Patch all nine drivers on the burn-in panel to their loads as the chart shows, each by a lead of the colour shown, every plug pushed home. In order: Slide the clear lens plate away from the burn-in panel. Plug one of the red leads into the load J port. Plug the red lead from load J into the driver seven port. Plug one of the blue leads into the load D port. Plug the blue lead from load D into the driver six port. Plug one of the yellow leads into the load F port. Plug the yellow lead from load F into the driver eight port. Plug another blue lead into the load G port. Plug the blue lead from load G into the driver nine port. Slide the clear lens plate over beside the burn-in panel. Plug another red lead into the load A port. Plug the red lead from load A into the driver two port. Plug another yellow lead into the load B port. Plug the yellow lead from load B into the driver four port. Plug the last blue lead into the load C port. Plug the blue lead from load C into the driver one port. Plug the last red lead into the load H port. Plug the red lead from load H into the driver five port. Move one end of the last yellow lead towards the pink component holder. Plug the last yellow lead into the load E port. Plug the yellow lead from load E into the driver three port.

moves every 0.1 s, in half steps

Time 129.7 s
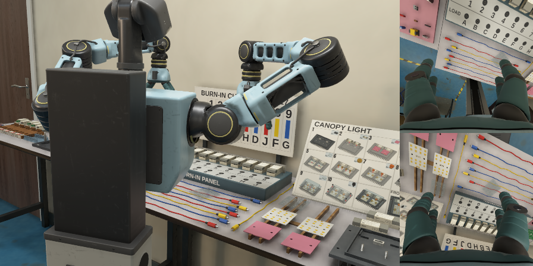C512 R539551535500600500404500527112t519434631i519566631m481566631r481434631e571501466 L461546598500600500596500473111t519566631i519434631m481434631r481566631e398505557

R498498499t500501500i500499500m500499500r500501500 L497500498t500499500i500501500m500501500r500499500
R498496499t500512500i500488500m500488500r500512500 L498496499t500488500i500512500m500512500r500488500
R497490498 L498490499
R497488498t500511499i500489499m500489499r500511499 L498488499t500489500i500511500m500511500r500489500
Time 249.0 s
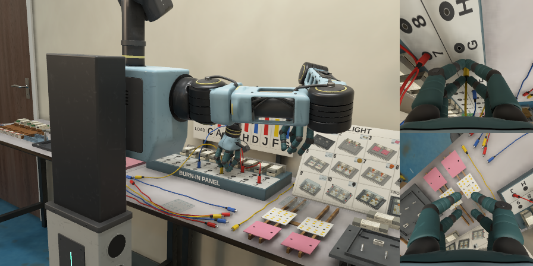C512 R570565512480598493467500594016t519484631i519516631m481516631r481484631e567524441 L527604585486598517423501437000t519503631i519493632m481492631r481508631e461530582

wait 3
Lt500484490i500527482m500527483r500474484
Lt500500497i500507494m500508494r500492495
Lt500512500i500492499m500494499r500506500
Lt500512501i500490500m500492500r500508500
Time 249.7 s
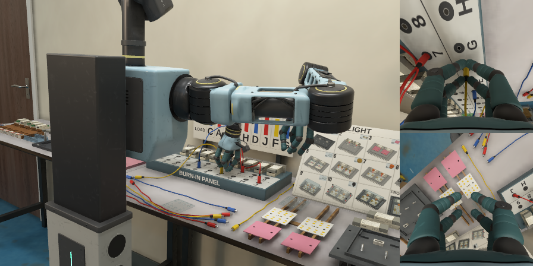C512 R570565512480598493467500594016t519484631i519516631m481516631r481484631e567524441 L527604585486598517423500437000t519507630i519493630m481490631r481510631e461530583

Lm500492500r500509500
Li500495501m500495501r500505501
Lt500501500m500499500
L498496499r500499500
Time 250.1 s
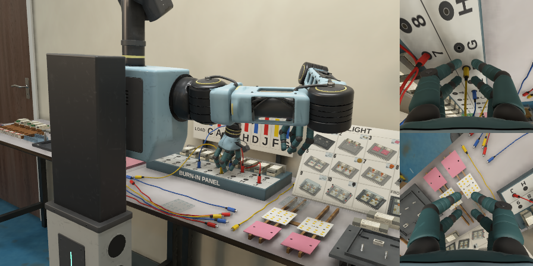C512 R570565512480598493467500594016t519484631i519516631m481516631r481484631e567524441 L527604586486598517423500437015t519516631i519484631m481483631r481517631e461530583

L498480499r500499500
L498456499
L496420499
R494498501 L494390501e494444508
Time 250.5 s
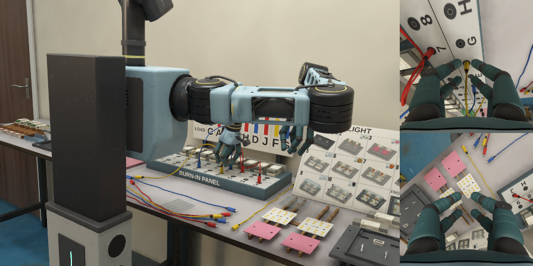C512 R570565512480598493467500594016t519484631i519516631m481516631r481484631e567524441 L527596585487598517423501436015t519516631i519484631m481484631r481516631e460527583

R489500505 L489376502499502502500e486436509
R477502515500502503500t500498500i500502500m500502500r500498500 L478376504497504500500e475432517
R450508535499502509500 L449400512494510498500
R419512560497504515500i500502500 L420428521490516497500
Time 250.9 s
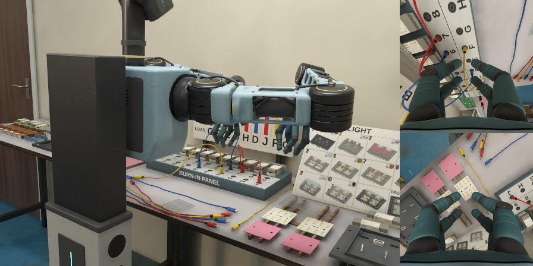C512 R566566515478597493468500595019t519482631i519517631m481518631r481483631e568524443 L523578586488598516421500439015t519516631i519484631m481484631r481516631e456517587

R391518582495506521500e524488579 L392456530487520498500
R375520594495506524500e525492595 L375472536485524497500
R367522598494508525500e522496602 L367480537484526495500
R364524599496508526500e515500615 L364482534482526497500
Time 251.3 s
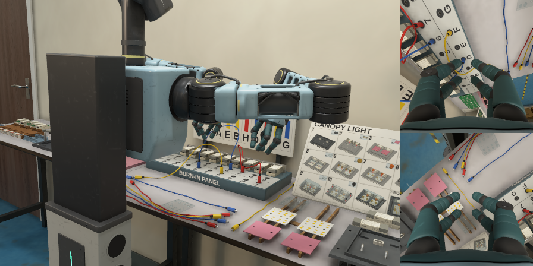C512 R550569528468594490470500596020t519482631i519518631m481518631r481482631e572522457 L507574591492599511414499448015t519516631i519484631m481484631r481516631e437513599

R364524599494508528500 L364484534482526497500
R363524601494508528500 L363486536482526497500
R363524601494508528500 L364486537482526497500e354510517
R362524602497508528500 L363486539482526497500e352508503
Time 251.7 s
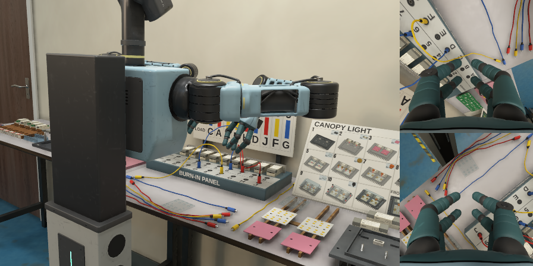C512 R526573546452587488475500597020t519482631i519518631m481518631r481482631e573523476 L484571598496600502407497463015t519516631i519484631m481484631r481516631e413514605

R362526602497508528500 L364486537482528497500
R363526603497510528500e462530623 L363486536482528497500
R364526602497510528500e453534619 L365486536482528497500
R364526602496510526500e441536618 L364486537482526497500
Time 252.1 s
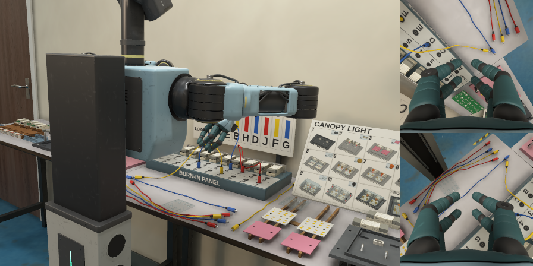C512 R504577562440579487479500598020t519482631i519518631m481518631r481482631e568528496 L463569604499600493403497478015t519516631i519484631m481484631r481516631e390516603

R366526600496510526500e432544611 L364486537484526495500
R366526600496508526500e421546606 L364486537484526495500
R367526598497508528500e411550599 L367486537485526497500
R372526595498508526500e402546594 L372486533484526498500
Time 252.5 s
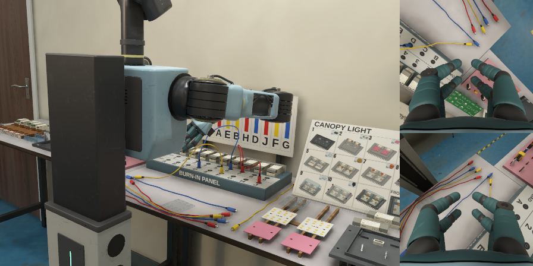C512 R483581578429569486482501598020t519482631i519518631m481518631r481482631e556535514 L442567610501599485400499492015t519516631i519484631m481484631r481516631e371520595

R392522580499508522500 L393488528487522498500
R417516560498508516500 L418490522488518499500
R449508537500506510500 L449494512
R475504517
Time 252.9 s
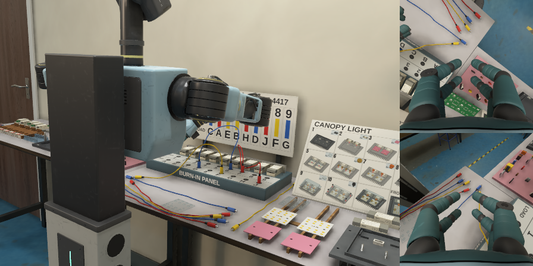C512 R469584588423562487485501599020t519482631i519518631m481518631r481482631e543540524 L429565614500598479400501501015t519516631i519484631m481484631r481516631e363523589

hold
hold
hold
hold
hold
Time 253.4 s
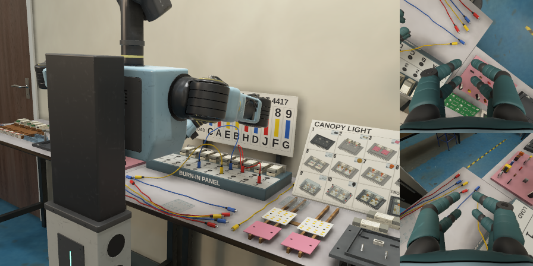C512 R469584589422562489486500599020t519482631i519518631m481518631r481482631e542541525 L428565614500598479400500502015t519516631i519484631m481484631r481516631e362523589

R502500497 L501498496
L504498495
R504500495
hold
R502498497
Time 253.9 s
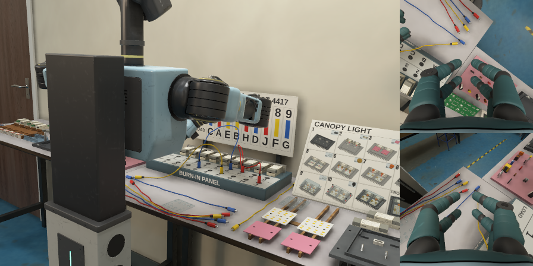C512 R469584589422562489486500599020t519482631i519518631m481518631r481482631e543541525 L429565614500598479400500501015t519516631i519484631m481484631r481516631e362523589

hold
hold
R493508500501506506500t500498500i500502500m500501500r500498500
R483518503502516511500
R470536508504530522500
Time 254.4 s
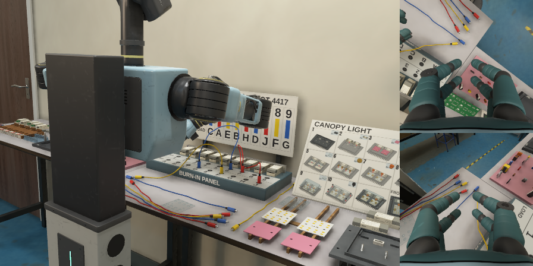C512 R468585589421560491488500599022t519481631i519519631m481519631r481481631e543542524 L428565614500598479400500501015t519516631i519484631m481484631r481516631e362523589

R458550514505540531500m500501500
R451562516506550539500
R444568519505554544500
R444572519505554544500e478606449
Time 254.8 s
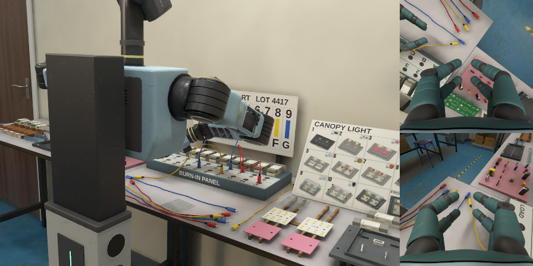C512 R461594592411544512512497599024t519480631i519520631m481520631r481480631e543555518 L429565614500598479400500501015t519516631i519484631m481484631r481516631e362523589

R445576517505550541500e461604452
R452576515506538532500
R462576512505526524500
R473564507504514515500
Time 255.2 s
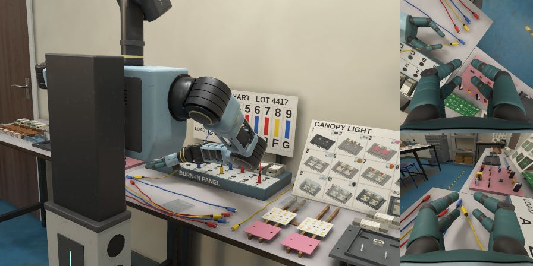C512 R453604596409528531533499595024t519480631i519520631m481520631r481480631e536570512 L428565614500598479400500501015t519516631i519484631m481484631r481516631e362523589

R479548505
R489528502502504504500
hold
hold
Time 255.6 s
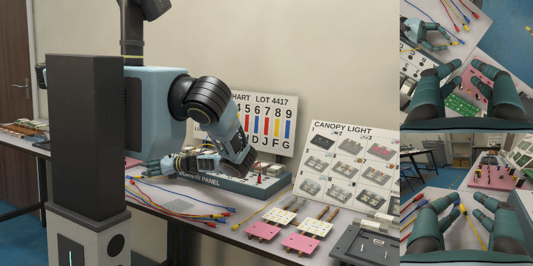C512 R450612597409522536537500593024t519480631i519520631m481520631r481480631e530575511 L428565614500598479400500501015t519516631i519484631m481484631r481516631e362523589

hold
hold
R496508499
R492516501
R489526502
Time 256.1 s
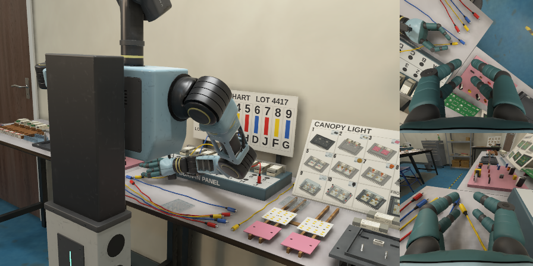C512 R450613597409522536537500593024t519480631i519520631m481520631r481480631e529575511 L429565614500598479400500501015t519516631i519484631m481484631r481516631e362523589

R487532501
R490530500
R496524499t500506500i500494500m500495500r500505500
R498514499
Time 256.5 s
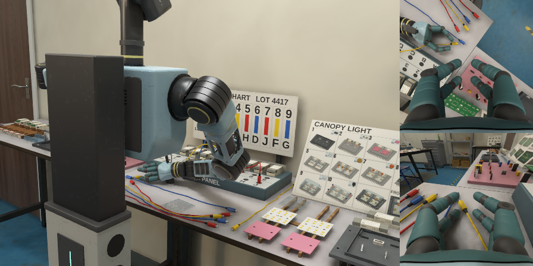C512 R448617598409522536537500593021t519481631i519519631m481519631r481481631e524577512 L428565614500598479400500501015t519516631i519484631m481484631r481516631e362523589

Rt500506500i500494500m500495500r500505500
Rt500506500i500494500m500494500r500506500
Rt500506499i500494499m500493499r500506499
Rt500506500i500494500m500492499r500507499
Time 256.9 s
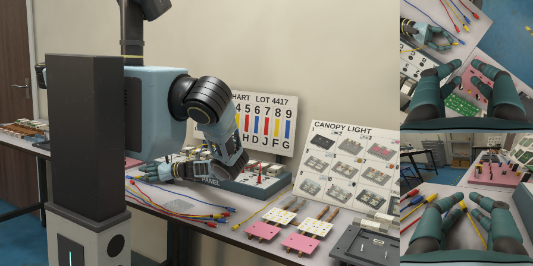C512 R448617598409522536537500593006t519490631i519511631m481517632r481482632e524577512 L429565613500598479400500501015t519516631i519484631m481484631r481516631e363523589

Rt500506500i500494500m500492499r500508499
Ri500495500m500492499
R500506497i500496500m500492499r500508499
R498498499m500492499r500509499
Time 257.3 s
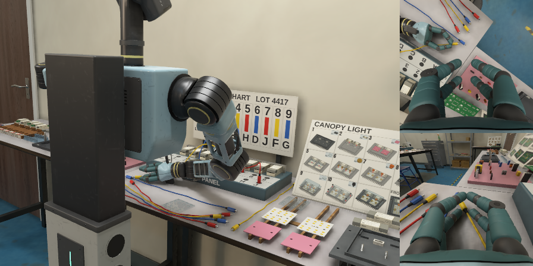C512 R448617598409522536537500593000t519494632i519507632m481512632r481484633e524577512 L429565614500598479400500501015t519516631i519484631m481484631r481516631e363523589

R498486499t500502499m500492498
R497476500m500493499r500509499
R496468499t500505499i500495499m500497499r500504499
R497474498t500508496i500487494m500488494r500513494
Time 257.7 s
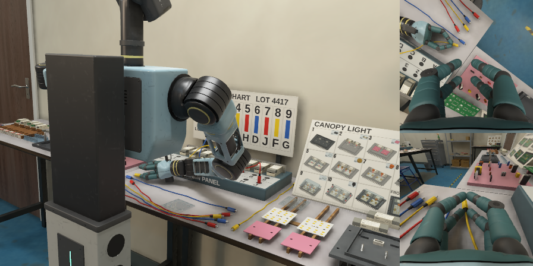C512 R447615598410523536537500593000t519494632i519507632m481508632r481489633e526576512 L429565614500598479400500501015t519516631i519484631m481484631r481516631e362523589

R498482496t500517491i500475486m500475486r500525486
Rt500524484i500464474m500465475r500536475
Rt500525484i500462472m500463473r500538473
hold
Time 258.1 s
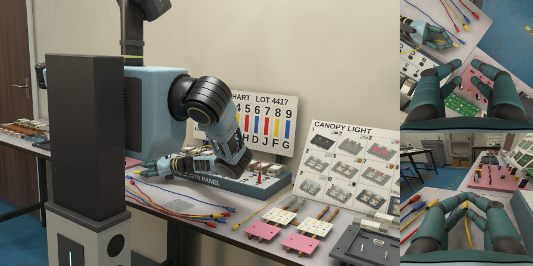C512 R447613598410523536537500593000t519497630i519506632m481507632r481490632e527575512 L429565614500598479400500501015t519516631i519484631m481484631r481516631e362523589

Ri500463471m500464473
R511492495500498497500
R526480492499492492500
R554460487499482484500e556450518
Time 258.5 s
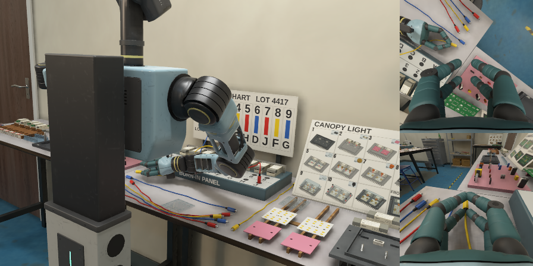C512 R449611597409525534535499594000t519497630i519506632m481507631r481490632e528575512 L428565614500598479400500501015t519516631i519484631m481484631r481516631e362523589

R585438482498470476500
R610420478495462469500
R625408474494458464500
R629404472494454461500
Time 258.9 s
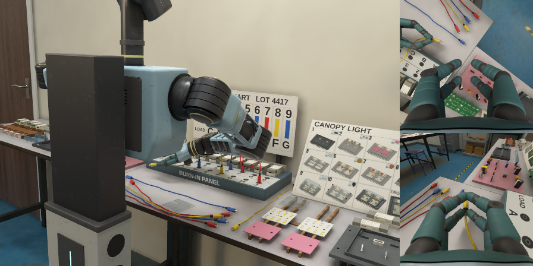C512 R466600594410540516517497599000t519497630i519506632m481507631r481490632e541562515 L429565614500598479400500501015t519516631i519484631m481484631r481516631e362523589

R630404471494454461500e550388526
R629412472498452459500
R626424473505452456500
R624438476515452452500
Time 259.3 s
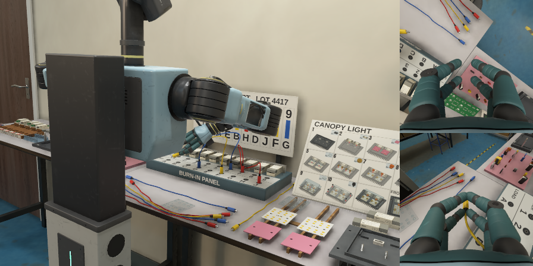C512 R486587590420560495491496600000t519497630i519506632m481507631r481490632e549545518 L429565614500598479400500501015t519516631i519484631m481484631r481516631e362523589

R618456477524452450500
R617468479530452448500
R617476479533450447500e520434492
R619478480534450446500e523436485
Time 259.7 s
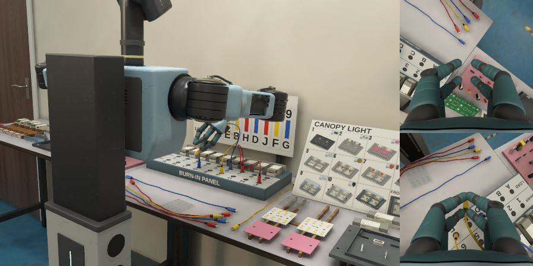C512 R505583586442581489464486592000t519497630i519506632m481507631r481490632e553534518 L429565614500598479400500501015t519516631i519484631m481484631r481516631e362523589

R619480480534450446500e528436476
R619482480534450446500
R620484478534450446500
R620484478536452447500
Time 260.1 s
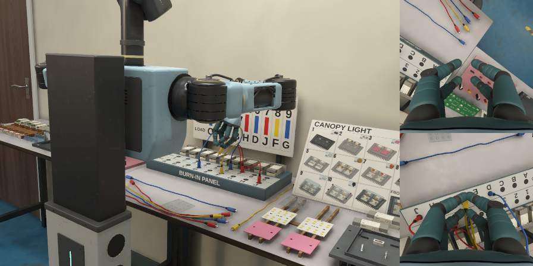C512 R524581584470595494437485576000t519497630i519506632m481507631r481490632e558525513 L429565614500598479400500501015t519516631i519484631m481484631r481516631e362523589

R621484479536452447500
R620486481536452447500
R619490483535452449500e536472437
R607504489530460455500
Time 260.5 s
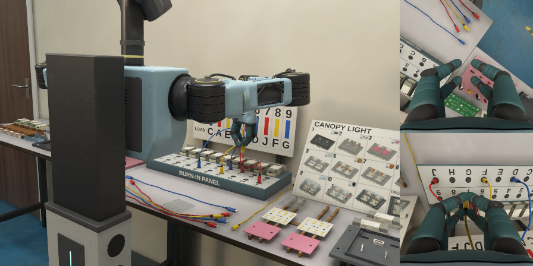C512 R544579582497599510416492554000t519497630i519506632m481507631r481490632e564520503 L429565614500598479400500501015t519516631i519484631m481484631r481516631e362523589

R587526496523468465500
R562542503515480476500
R537548507
R520540507
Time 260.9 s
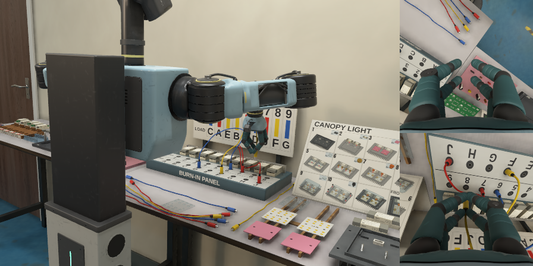C512 R554585582508598518410500544000t519497630i519506632m481507631r481490632e567521498 L429565614500598479400500501015t519516631i519484631m481484631r481516631e362523589

hold
hold
R500502497
hold
hold
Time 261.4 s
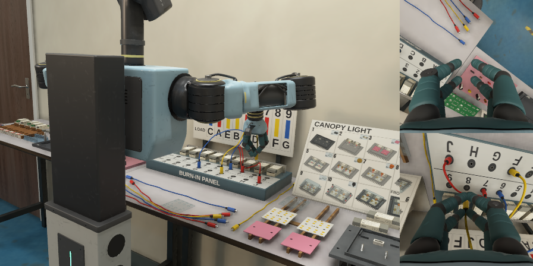C512 R554587583509598519410500544000t519497630i519506632m481507631r481490632e567522499 L429565614500598479400500501015t519516631i519484631m481484631r481516631e362523589

hold
hold
hold
hold
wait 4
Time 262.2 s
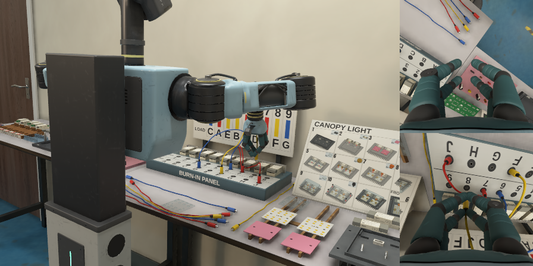C512 R554587583509598519410500544000t519497630i519506632m481507631r481491632e567522499 L429565614500598479400500501015t519516631i519484631m481484631r481516631e362523589

hold
hold
hold
hold
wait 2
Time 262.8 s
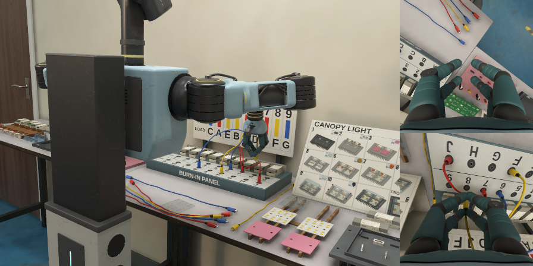C512 R554587583509598519410500544000t519497630i519506632m481507631r481491632e567522499 L429565614500598479400500501015t519516631i519484631m481484631r481516631e362523589

Rr500537473
hold
hold
hold
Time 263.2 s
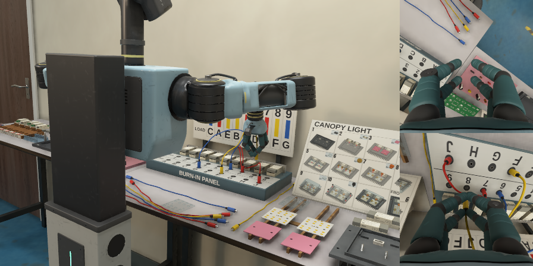C512 R554587583509598519410500544000t519497630i519506632m481507632r481491632e567522499 L429565614500598479400500501015t519516631i519484631m481484631r481516631e362523589

hold
hold
R495500489
R491500481
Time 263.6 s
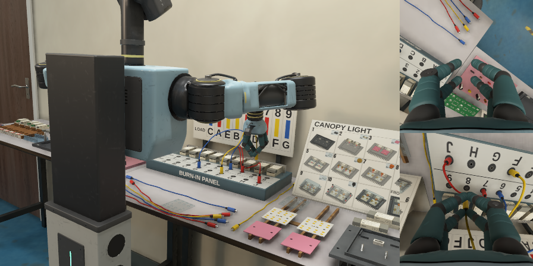C512 R554587583509598519410500544000t519497630i519506632m481507632r481491632e567522498 L429565614500598479400500501015t519516631i519484631m481484631r481516631e362523589

R484500468
R479504460498500499500
R480514463
R488526476
